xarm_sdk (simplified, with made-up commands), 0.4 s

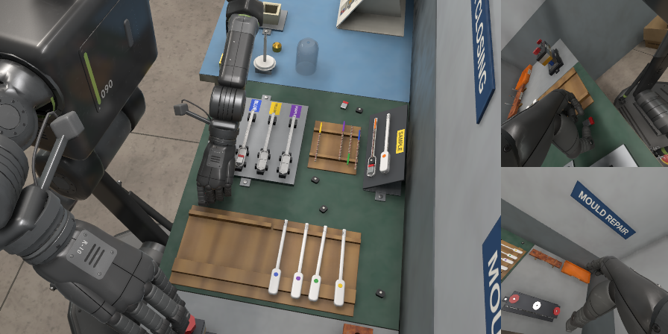R 310 -383 494, 0 0 -100, 100 0 0, 96, tips 15 -12 123, 21 106 124, 4 106 125, -13 107 122, -28 104 102. L 180 77 6, 0 0 -100, -9 100 0, 12, tips 17 -28 107, 17 -66 107, 6 -44 74, -10 -40 66, -21 -39 59. Base. Camera 532 -590 1102, -22 56 -80, 93 36 0
right.set_servo_cartesian([310.3, -383.2, 494.1, -180.0, -0.2, 90.0])
right.set_gripper_position(850)
right.move_thumb(14.9, -12.0, 123.1)
right.move_index(21.1, 105.6, 124.2)
right.move_middle(3.9, 106.3, 125.3)
right.move_ring(-12.5, 106.7, 121.6)
right.move_little(-28.2, 104.4, 102.2)
left.set_servo_cartesian([179.6, 76.7, 6.2, 180.0, 0.1, -174.6])
left.set_gripper_position(107)
left.move_thumb(17.1, -27.9, 106.6)
left.move_index(17.4, -66.2, 107.5)
left.move_middle(6.3, -43.7, 74.0)
left.move_ring(-10.1, -39.9, 65.9)
left.move_little(-21.1, -39.0, 59.4)
base.move(0.0, 0.0, 0.0)

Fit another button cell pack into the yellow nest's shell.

right.set_servo_cartesian([310.3, -383.2, 494.1, -179.9, -0.2, 90.0])
left.set_servo_cartesian([179.3, 77.2, -4.0, 180.0, 0.1, -174.9])
left.set_gripper_position(108)
left.move_thumb(17.0, -27.7, 106.6)
left.move_index(17.2, -66.2, 107.4)
left.move_middle(6.3, -43.9, 74.0)
left.move_ring(-10.2, -39.9, 65.9)
left.move_little(-21.5, -38.8, 59.3)
base.move(-0.1, 0.0, 0.0)
